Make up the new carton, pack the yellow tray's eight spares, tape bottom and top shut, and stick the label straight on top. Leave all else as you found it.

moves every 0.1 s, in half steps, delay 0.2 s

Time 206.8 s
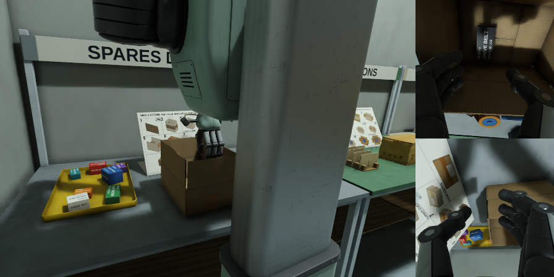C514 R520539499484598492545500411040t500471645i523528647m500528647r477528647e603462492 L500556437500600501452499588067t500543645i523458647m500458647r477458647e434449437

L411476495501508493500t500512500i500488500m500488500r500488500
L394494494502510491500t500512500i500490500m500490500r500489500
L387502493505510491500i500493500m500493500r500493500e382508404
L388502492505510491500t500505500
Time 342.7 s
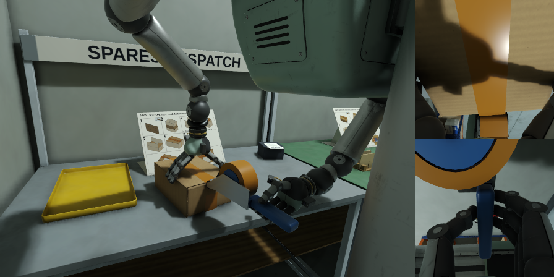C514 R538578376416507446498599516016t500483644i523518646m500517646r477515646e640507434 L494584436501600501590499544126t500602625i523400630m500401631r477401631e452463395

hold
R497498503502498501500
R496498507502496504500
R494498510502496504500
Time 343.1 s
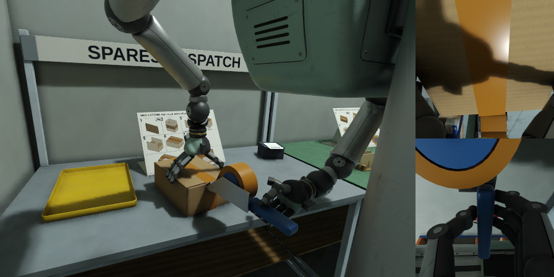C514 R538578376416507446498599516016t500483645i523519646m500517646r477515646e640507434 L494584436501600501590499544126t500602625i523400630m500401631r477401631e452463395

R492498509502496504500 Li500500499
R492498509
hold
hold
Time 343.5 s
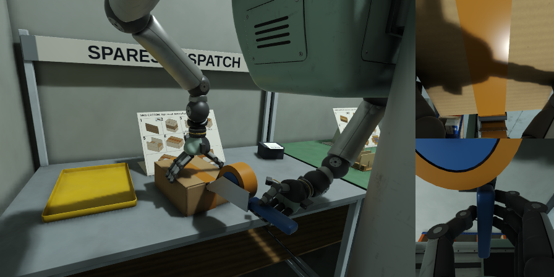C514 R538578377418505443496599514016t500483645i523519646m500517646r477515646e639507435 L493584437501600501590499543126t500602625i523400630m500401631r477401631e452463395

R493500508 Lt500495505i500503502
R493504508
R492512506
R492518506
R495520506
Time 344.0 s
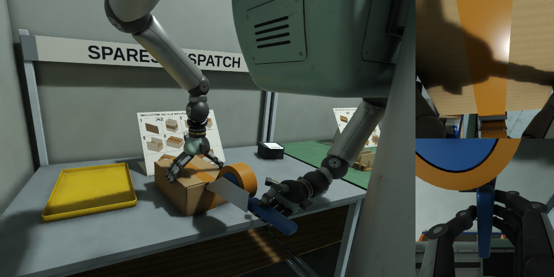C514 R538580378418505443496599515016t500483645i523518646m500516646r477515646e638508434 L493584437501600502590499543126t500603625i523401631m500401631r477401631e452463395

R495522506
R492522506
R492522506
R493522508
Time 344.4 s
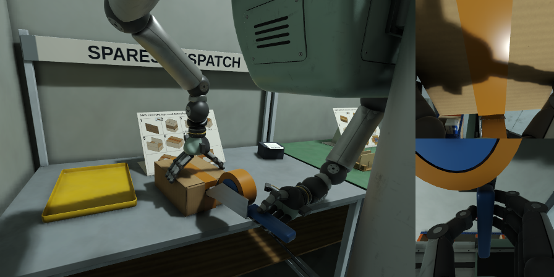C514 R538585378418505443496599514016t500483645i523518646m500516646r477514646e636511433 L493584437501600502590499544126t500602625i523401630m500401631r477401631e452463395

R499518504
R528502489
R559486474503500500500
R571476487497500497500
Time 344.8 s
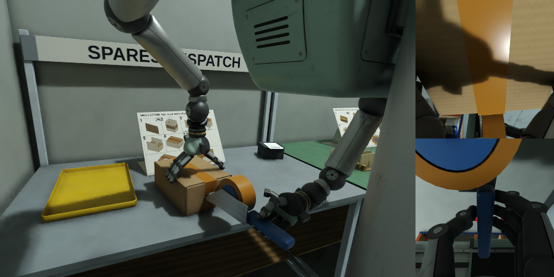C514 R540588377418505443496599515016t500483645i523519646m500517646r477514646e636513431 L493584437501600501590498543126t500603625i523401630m500401631r477401631e452463395

R567472518494500498500
R564472536494500498500
R561472539494500495500
R560472538494498495500
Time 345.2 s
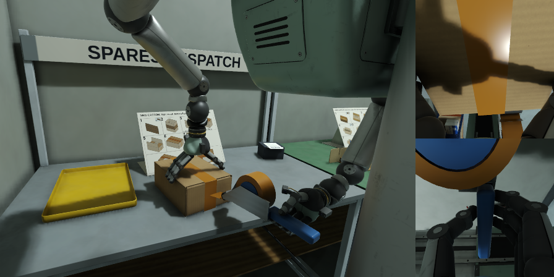C514 R555583380418505443499599511016t500483645i523519646m500517646r477514646e646503432 L493584437501600502590499544126t500603625i523401630m500401631r477401631e452463395

R555472534494498498500
R533482520497500500500
hold
hold
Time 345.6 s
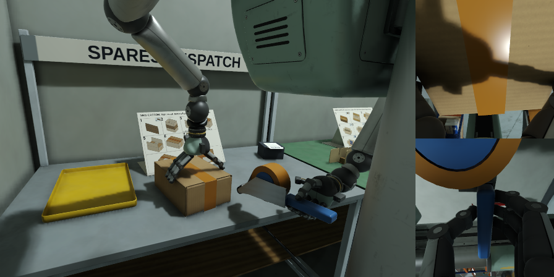C514 R566578387418506443503600506016t500483645i523519646m500517646r477515646e653494432 L493584437501600502590499544126t500602625i523401630m500401631r477401631e452463395

R497496497502500501500
hold
R502492504500500500500 L499506492497500503500t500496503i500502501
R515470531491500495500 L499506492497494503500t500499501i500501500
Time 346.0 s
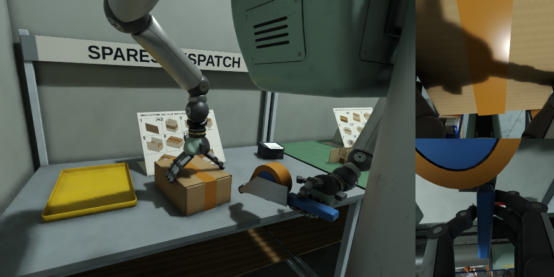C514 R566578387418506443503600505016t500483645i523519646m500517646r477515646e653494432 L493584437501600502590498544126t500603625i523401630m500401631r477401631e452463395

R527442563484500488500 L499506492497490500500t500501500i500499500
R534430577479500485500 L500504494499488502500t500501500i500498499m500499499r500499499
R534426580476500485500 L500502497499486502500t500499500i500498498m500498498r500498498
R530428579476498485500 L498496499499484502500i500499499m500498499r500498499
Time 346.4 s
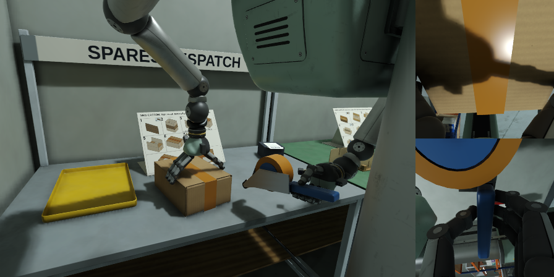C514 R571568399418506443512599493016t500483645i523519646m500517646r477514646e659484432 L493585436501600501587499549126t500605623i523400630m500401631r477401631e451464395

R523428578476498485500 L497488497499486502500
R507428577475500483500 L495478496499490502500
R489430577473500482500 L498466496
R473430577470500480500 L500452497502498501500t500501499i500498499m500500499r500499499
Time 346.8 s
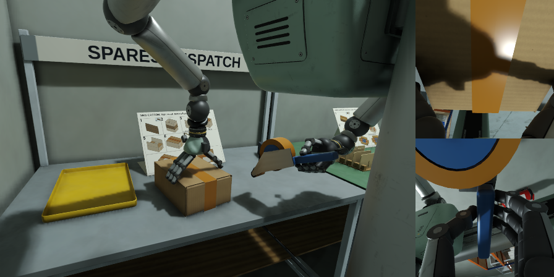C514 R576553417419505442525593474016t500483645i523519646m500517646r477514646e665472429 L493583436501600500582500557126t500602625i523399630m500399630r477399630e451463395

R465432578470500480500 L500444497t500499501i500502501m500501500r500501500
R460438577472500481500 L500446497t500495504i500507504m500505502r500505502
R456444576472502481500 L500450497t500492508i500511507m500508505r500509505
R453452573473504482500 L500458497t500489509i500511507m500510506r500510506
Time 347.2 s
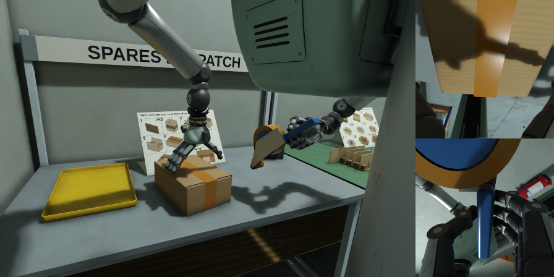C514 R569539435420505440540579453016t500483645i523519646m500517646r477514646e664470431 L493572436500600501582500557126t500601626i523401631m500401631r477401631e449456393

R452458572475506483500 L498464496t500489509i500511508m500510507r500510507
R453458573473508485500 L500466494t500489509i500510507m500511508r500511508
R454458572473508485500 L500466497t500490508i500510507m500511508r500512508
R453458570475506483500 L500466497t500489507i500511506m500512507r500512507
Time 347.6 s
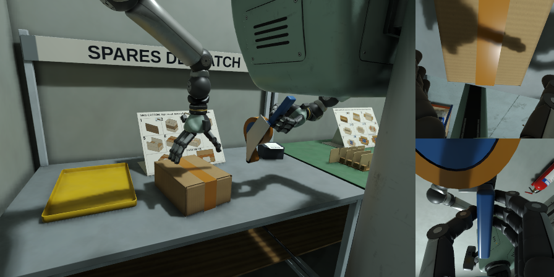C514 R559529452418503443547560436016t500483645i523518646m500516646r477515646e659473436 L493564436500600501582500557126t500590636i523414640m500413639r477413639e447450392

R452458572475506483500 L501466496t500488507i500512505m500512505r500512505
R453458573473506485500 L500466497t500488505i500512503m500512503r500512503
R453458570473506485500 L498466496t500489504i500510502m500511502r500509502
R452458572473506485500 L498464496t500492502i500509501m500509501r500509501
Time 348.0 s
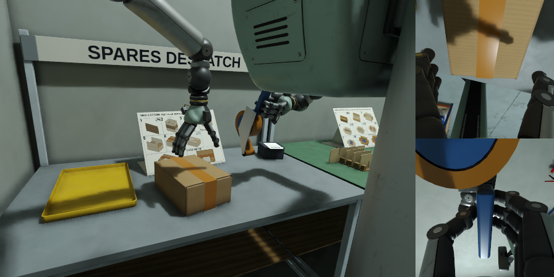C514 R549521469416502445551539423016t500483645i523518646m500516646r477515646e651476442 L493556436500600501582500557126t500578643i523427646m500427646r477428646e446446391

R455460567475506486500 L500468494t500495500i500509500m500509500r500509500
R473474537484504491500 L500482494t500495500i500511500m500510500r500511500
R491488508 L500492497t500493500i500511500m500511500r500511500
Lt500491500i500511500m500511500r500511500
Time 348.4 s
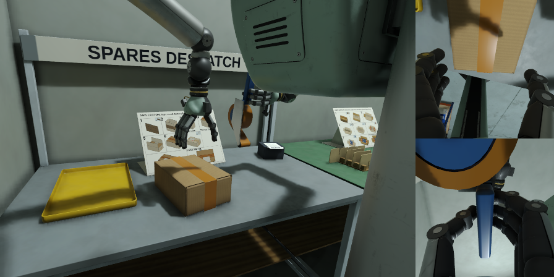C514 R540514483415501448551519416016t500483645i523517646m500516646r477515647e641478448 L493551436500600501582500557112t500569645i523440647m500440647r477440647e445442390

Lt500490500i500511500m500511500r500511500
Lt500490499i500511500m500512500r500511500
Lt500491499i500512500m500512500r500512500
Lt500491499i500512500m500512500r500512500
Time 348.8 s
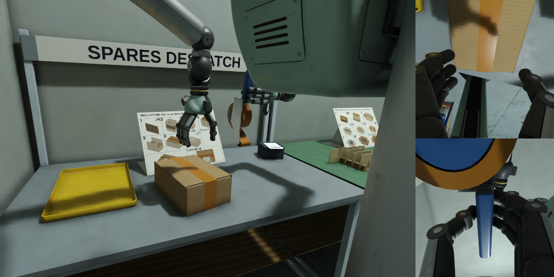C514 R540514483414501448551519416016t500483645i523518646m500516646r477515647e641478448 L493550436500600501582500557089t500559646i523453647m500453647r477453647e446442390

Lt500490500i500512500m500512500r500512500
Lt500489500i500512500m500512500r500512500
Lt500488500i500512500m500512500r500512500
Lt500489500i500511500m500511500r500511500
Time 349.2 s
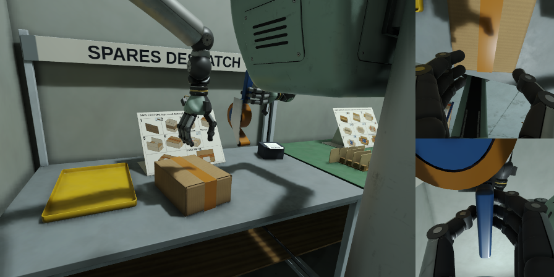C514 R540514483414501448551519416016t500483645i523518646m500516646r477515647e641478448 L493550436500600500582500557064t500549645i523467647m500467647r477467647e446442390

Lt500490500i500505500m500505500r500505500
Lt500489500i500504500m500504500r500504500
Lt500488500
R504500495501506496500 Lt500488500i500502500
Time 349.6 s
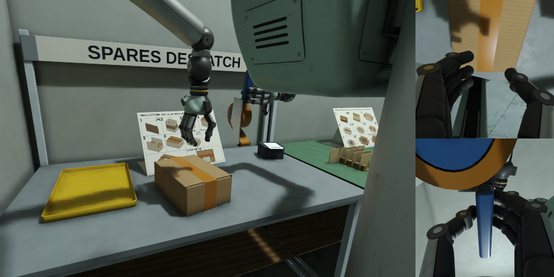C514 R540514483414501448551519416016t500483645i523518646m500516646r477515647e641478448 L493550436500600501582500557043t500537645i523476647m500476647r477476647e446442390

R522506495499526480500e558490463 Lt500496499i500503499m500503499r500503499
R541510493495546469500e597474436 Lt500499500i500501500m500501500r500501500
R550510491493556465500 L502496494500500500500t500497500
R546510489492558467500t500527486i500479491 Lt500497500i500501500m500501500r500501500
